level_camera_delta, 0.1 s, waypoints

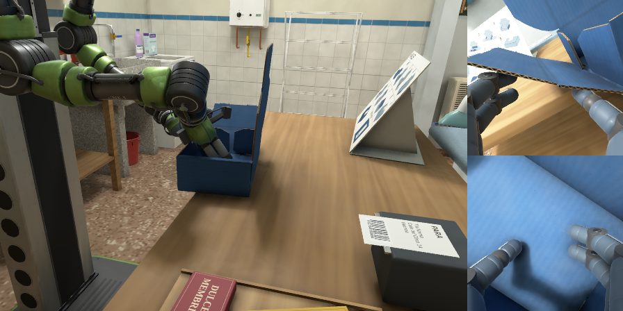R -24 323 727, 41 90 16, 49 -7 -87, 50, tips 0 -34 145, 12 33 147, -12 33 146. L -52 296 961, 94 0 -35, -29 58 -76, 58, tips 0 38 146, 12 -37 146, -12 -37 147. Base. Camera 1206, 1 37 93, 100 -3 0

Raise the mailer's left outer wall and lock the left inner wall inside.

R499513501501500501507t500494501i500500500m500501501 L500498498498500501499t500500500i500499500m500500500 B500500500
